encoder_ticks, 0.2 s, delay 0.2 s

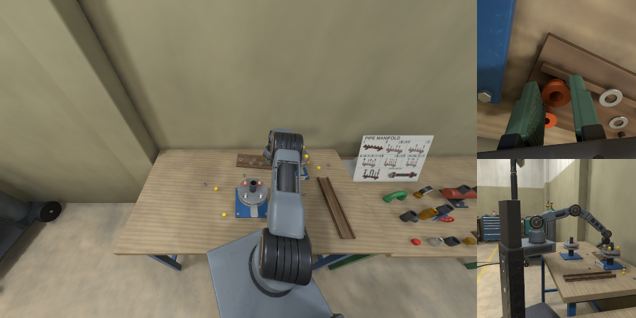R joints 30 66 64 0 50 141, 564 -286 863, 0 1 -100, -15 99 1, 27. Torso joints 583. Base. Head -21 48. Camera 15 138 1610, 63 -24 -74, -36 -93 0
2386,2800,2779,2053,2616,3654,27,583,0,0,2048,1810,2591

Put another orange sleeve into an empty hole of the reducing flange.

2373,2598,3039,2053,2558,3667,0,583,0,0,2048,1810,2591
